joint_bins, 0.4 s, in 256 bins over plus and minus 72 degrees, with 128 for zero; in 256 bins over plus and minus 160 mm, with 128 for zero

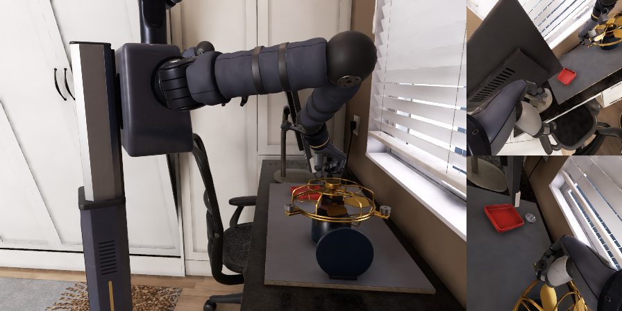R joints 104 49 -127 120 42 -49 80, 535 -177 143, 0 -1 -100, 97 24 0, 9, tips 16 29 124, 15 63 126, 7 43 64, -10 41 57, -22 41 52. L joints 98 80 -70 136 93 -75 29, 421 238 360, -1 1 -100, -87 50 1, 56, tips 15 -11 124, 23 -83 125, 7 -82 125, -10 -40 66, -21 -39 60. Torso joints 712. Base. Camera -117 -932 454, 41 88 -23, 91 -42 -2

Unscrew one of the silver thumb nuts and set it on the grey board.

141 127 110 118 164 167 64 0 128 130 127 129 126 127 128 129 127 127 129 127 128 128 128 128 128 128 128 128 128 128 150 128 128 128 128 128 128 128 128 128 128 128 128 128 128 128 128 128 128 128
